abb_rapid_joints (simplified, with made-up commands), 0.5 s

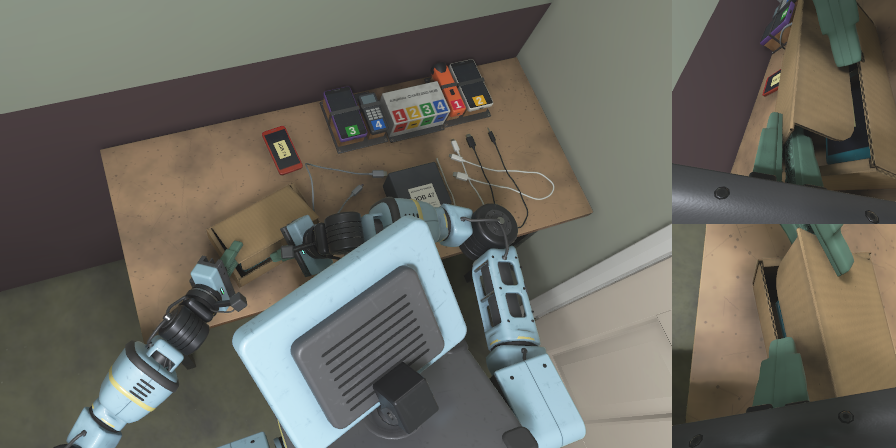R joints 115 21 -77 106 -105 68 -25, 507 64 88, 21 54 -82, 90 22 38, 0. L joints 74 59 -48 130 42 -32 -39, 540 142 104, 69 -67 -28, -45 -10 -89, 5. Torso joints 306. Base. Camera 153 213 1302, 30 -22 -93, -32 -94 12
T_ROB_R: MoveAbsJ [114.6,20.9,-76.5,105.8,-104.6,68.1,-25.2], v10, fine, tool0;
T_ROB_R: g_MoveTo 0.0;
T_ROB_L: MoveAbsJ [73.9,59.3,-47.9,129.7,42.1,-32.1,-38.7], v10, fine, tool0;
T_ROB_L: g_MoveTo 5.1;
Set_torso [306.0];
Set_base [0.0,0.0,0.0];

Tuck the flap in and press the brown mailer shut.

T_ROB_R: MoveAbsJ [116.1,21.0,-75.6,107.1,-101.4,71.2,-23.9], v40, fine, tool0;
T_ROB_R: g_MoveTo 0.2;
T_ROB_L: MoveAbsJ [66.5,58.4,-45.6,130.5,30.6,-27.3,-39.1], v60, fine, tool0;
T_ROB_L: g_MoveTo 0.3;
Set_base [0.0,-0.1,0.0];
